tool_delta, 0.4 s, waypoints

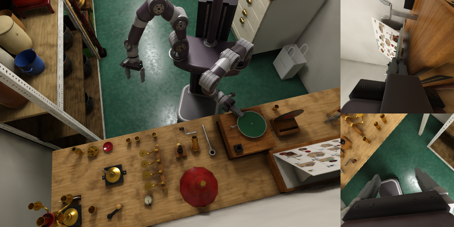R -271 1057 708, -4 90 -43, -92 13 36, 94. L 379 1143 477, 67 -1 -74, 0 100 -1, 7. Base. Camera 1289, -5 92 40, 100 5 0

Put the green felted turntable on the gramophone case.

R500500500500500500500 L500496495501500500515 B500500500
